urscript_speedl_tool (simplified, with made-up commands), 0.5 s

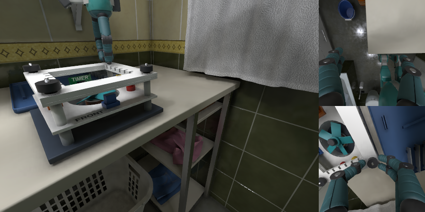R -138 48 400, -1 100 1, -41 -1 91, 28, tips 0 -23 145, 12 22 146, -12 22 147. L -394 -4 -41, 0 100 0, 76 0 65, 126, tips 0 75 145, 12 -74 147, -12 -74 147. Base. Head -40 26. Camera 899, 0 44 90, 100 0 0

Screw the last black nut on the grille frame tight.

right: speedl(in_tool([-0.003, 0.003, -0.001, 0.01, 0.00, -2.25]), a=5)
right: rq_move(198)
right: set_thumb([0.000, 0.000, 0.000])
right: set_index([0.000, 0.000, 0.000])
right: set_middle([0.000, 0.000, 0.000])
left: speedl(in_tool([0.000, 0.000, 0.000, 0.00, 0.00, 0.00]), a=5)
left: rq_move(0)
left: set_thumb([0.000, 0.000, 0.000])
left: set_index([0.000, 0.000, 0.000])
left: set_middle([0.000, 0.000, 0.000])
set_base([0.000, 0.000, 0.000])
set_head([0.00, 0.00])
